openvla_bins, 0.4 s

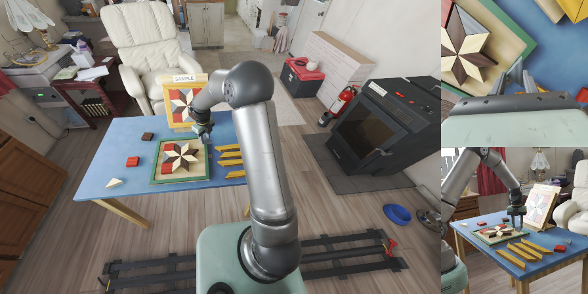R -83 -43 814, 0 62 78, 65 -59 47, 37. Base. Camera 689, 0 -62 -78

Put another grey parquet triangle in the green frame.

101 159 107 127 197 214 77 128 128 128
